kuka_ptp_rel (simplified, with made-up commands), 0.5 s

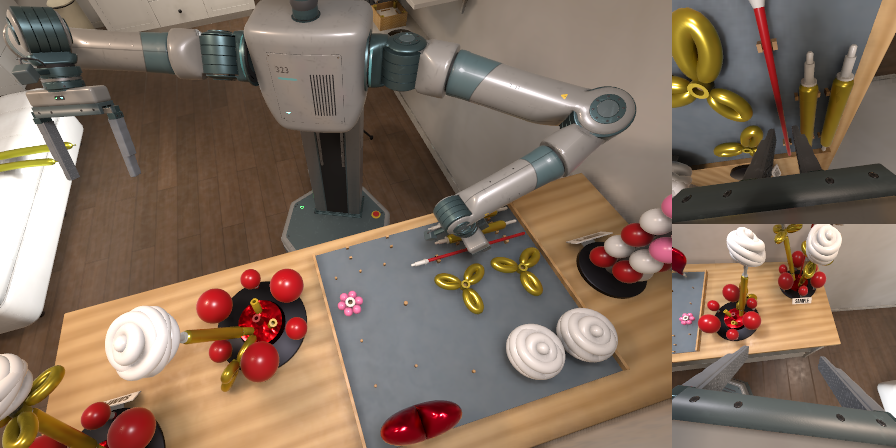R joints 124 78 -88 133 -81 91 -134, 474 -377 396, 49 9 -87, 17 -98 0, 128. L joints 94 71 -124 129 68 -101 -4, 347 520 53, -24 53 -82, -91 -41 0, 30. Torso joints 683. Base. Camera 832 218 882, -51 -13 -85, -16 99 -6

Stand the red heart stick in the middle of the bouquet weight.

L: PTP_REL {A1 -0.05, A2 -0.35, A3 0.11, A4 -0.05, A5 0.23, A6 -0.04, A7 0.25}
